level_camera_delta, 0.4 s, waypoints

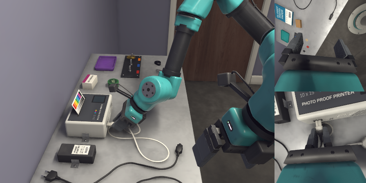R -61 600 743, -64 77 4, 6 0 100, 18. L 161 360 357, -32 92 23, 94 28 22, 94. Camera 638, 0 53 85, 100 -1 0

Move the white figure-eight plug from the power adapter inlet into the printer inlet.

R496500500500500499482
